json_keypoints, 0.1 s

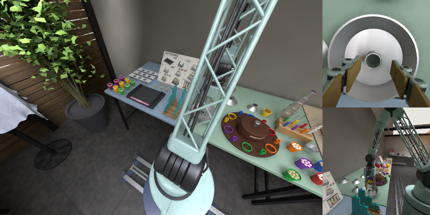R 26 -511 826, 0 0 -100, 5 100 0, 66. Base. Camera 21 142 1443, 35 -59 -73, -86 -51 0
{"arm": {"points": [26.4, -510.4, 946.2, 24.0, -553.7, 826.4, 28.2, -468.1, 826.0]}, "base": [0.0, 0.0, 0.000]}

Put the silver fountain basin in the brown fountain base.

{"arm": {"points": [26.4, -510.7, 950.2, 24.0, -553.8, 830.3, 28.2, -468.0, 830.1]}, "base": [0.0, 0.1, 0.000]}
